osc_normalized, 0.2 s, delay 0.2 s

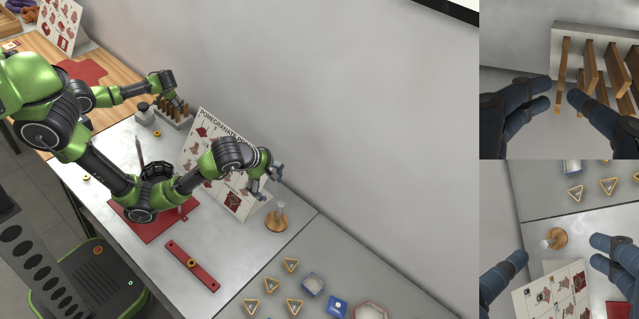R 471 -626 397, 23 -30 -92, -95 13 -29, 60, tips 0 -39 146, 12 38 146, -12 38 146. L 725 84 141, 37 -7 -93, 4 100 -6, 15, tips 0 16 145, 12 -15 146, -12 -16 147. Base. Camera -143 -952 1291, 53 39 -75, 65 -76 6

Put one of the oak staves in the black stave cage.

[-0.008, -0.007, -0.001, 0.000, 0.000, 0.000, 0.04, 0.000, 0.000, 0.000, 0.000, 0.000, 0.000, 0.000, 0.000, 0.000, -0.006, -0.006, 0.005, 0.000, 0.000, 0.000, 0.77, 0.000, 0.000, 0.000, 0.000, 0.000, 0.000, 0.000, 0.000, 0.000, 0.000, 0.000, 0.000]
